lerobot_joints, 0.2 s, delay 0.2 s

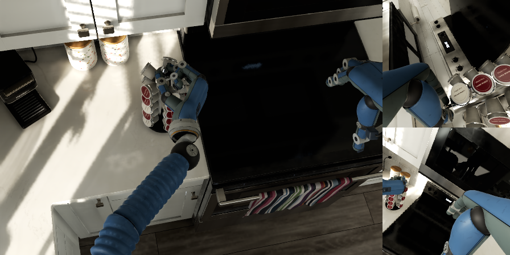R joints 154 33 42 75 -58 -67 26, 746 -343 572, 0 0 -100, 100 0 0, 154, tips 26 -17 196, 37 167 199, 7 168 200, -22 168 194. L joints 108 9 54 66 14 38 -146, 1063 61 336, 88 45 -17, -46 88 -5, 4, tips 27 -54 197, 29 -98 200, 11 -69 113, -18 -64 100. Torso joints 335. Camera 346 216 1603, 38 -14 -92, -20 -98 7
{"right_j1.pos": 153.8, "right_j2.pos": 32.5, "right_j3.pos": 42.0, "right_j4.pos": 75.2, "right_j5.pos": -57.7, "right_j6.pos": -66.9, "right_j7.pos": 26.3, "right_grip.pos": 100, "right_thumb_x.pos": 26.3, "right_thumb_y.pos": -17.3, "right_thumb_z.pos": 196.4, "right_index_x.pos": 37.1, "right_index_y.pos": 167.0, "right_index_z.pos": 198.5, "right_middle_x.pos": 7.0, "right_middle_y.pos": 167.8, "right_middle_z.pos": 199.6, "right_ring_x.pos": -22.1, "right_ring_y.pos": 168.4, "right_ring_z.pos": 193.7, "left_j1.pos": 108.5, "left_j2.pos": 8.9, "left_j3.pos": 54.2, "left_j4.pos": 66.4, "left_j5.pos": 14.0, "left_j6.pos": 37.6, "left_j7.pos": -145.5, "left_grip.pos": 2, "left_thumb_x.pos": 26.7, "left_thumb_y.pos": -54.0, "left_thumb_z.pos": 197.1, "left_index_x.pos": 29.0, "left_index_y.pos": -97.7, "left_index_z.pos": 199.9, "left_middle_x.pos": 11.1, "left_middle_y.pos": -69.5, "left_middle_z.pos": 113.2, "left_ring_x.pos": -18.5, "left_ring_y.pos": -64.5, "left_ring_z.pos": 99.5, "t1.pos": 335.3}

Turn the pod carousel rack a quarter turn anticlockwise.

{"right_j1.pos": 153.7, "right_j2.pos": 32.5, "right_j3.pos": 42.0, "right_j4.pos": 75.1, "right_j5.pos": -57.7, "right_j6.pos": -66.9, "right_j7.pos": 26.2, "right_grip.pos": 100, "right_thumb_x.pos": 26.3, "right_thumb_y.pos": -17.3, "right_thumb_z.pos": 196.4, "right_index_x.pos": 37.1, "right_index_y.pos": 167.0, "right_index_z.pos": 198.5, "right_middle_x.pos": 7.0, "right_middle_y.pos": 167.8, "right_middle_z.pos": 199.6, "right_ring_x.pos": -22.1, "right_ring_y.pos": 168.4, "right_ring_z.pos": 193.7, "left_j1.pos": 107.0, "left_j2.pos": -0.2, "left_j3.pos": 52.6, "left_j4.pos": 56.8, "left_j5.pos": 27.1, "left_j6.pos": 48.4, "left_j7.pos": -151.1, "left_grip.pos": 0, "left_thumb_x.pos": 27.8, "left_thumb_y.pos": -66.3, "left_thumb_z.pos": 194.3, "left_index_x.pos": 31.4, "left_index_y.pos": -82.4, "left_index_z.pos": 196.0, "left_middle_x.pos": 11.2, "left_middle_y.pos": -69.7, "left_middle_z.pos": 104.9, "left_ring_x.pos": -18.5, "left_ring_y.pos": -66.3, "left_ring_z.pos": 92.4, "t1.pos": 335.4}
